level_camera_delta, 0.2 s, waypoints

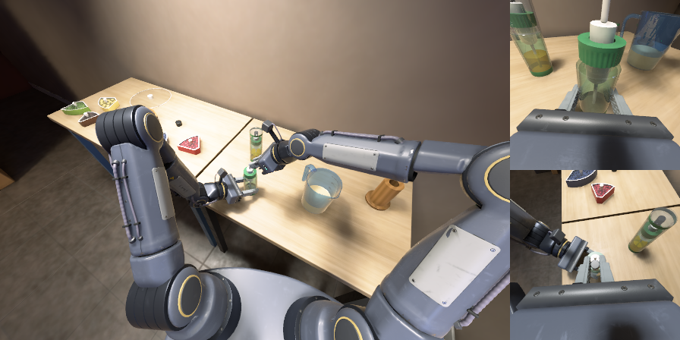R -1 475 427, -57 73 38, 55 0 84, 16. L -14 624 440, 83 35 43, 46 0 -89, 55. Camera 661, 0 77 64, 100 0 0

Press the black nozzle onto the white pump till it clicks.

R488502507500500500491 L500500500500500500488
